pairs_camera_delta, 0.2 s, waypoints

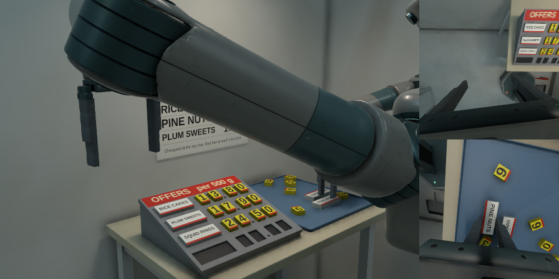R 402 183 1374, 2 98 20, -65 -14 75, 36. L -159 24 760, 2 98 20, 68 -16 72, 128. Base. Camera 510, -2 -98 -20

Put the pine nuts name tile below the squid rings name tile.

R: position x=-1 y=+0 z=+0 rotation rx=+0.5 ry=+0.0 rz=-0.1 grip=+14 | L: position x=+0 y=+0 z=+0 | base forward=+0 left=+0 turn_left=+0.0
